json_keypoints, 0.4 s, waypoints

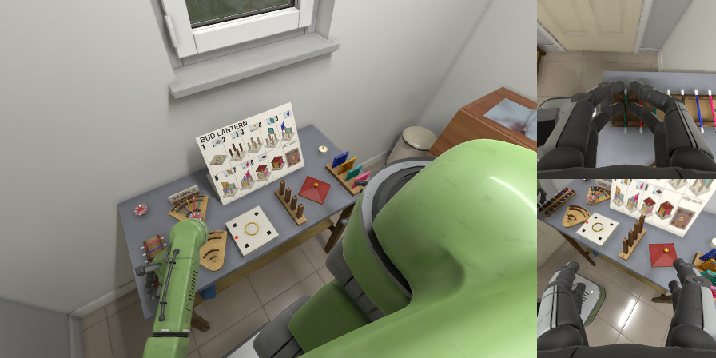R 254 -458 211, 63 35 -70, 48 -88 -1, 126, tips 18 -74 147, 18 74 147, -18 74 147, -18 -74 147. L 427 129 59, 7 61 -79, 100 -8 3, 6, tips 18 11 147, 18 -11 147, -18 -11 146, -18 11 147. Base. Camera 93 -44 811, 51 -34 -79, -56 -83 0
{"right": {"points": [178.1, -499.3, 294.1, 218.6, -393.4, 211.2, 288.5, -521.6, 210.2], "thumb": [18.4, -73.8, 146.7], "index": [18.4, 73.6, 146.7], "middle": [-18.4, 73.6, 146.7], "ring": [-18.4, -73.6, 146.7]}, "left": {"points": [418.4, 56.4, 154.0, 439.7, 128.2, 59.3, 413.7, 130.2, 58.6], "thumb": [18.4, 11.5, 146.5], "index": [18.4, -10.7, 146.6], "middle": [-18.4, -11.0, 146.4], "ring": [-18.4, 11.0, 146.6]}, "base": [0.0, 0.0, 0.000]}

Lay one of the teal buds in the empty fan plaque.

{"right": {"points": [177.9, -499.2, 294.1, 218.5, -393.3, 211.1, 288.5, -521.6, 210.3]}, "left": {"points": [417.7, 63.0, 129.3, 438.3, 135.1, 34.7, 412.3, 136.9, 34.0], "thumb": [18.4, 11.5, 146.0], "index": [18.4, -11.7, 146.5], "middle": [-18.4, -10.9, 146.3], "ring": [-18.4, 11.1, 146.3]}}
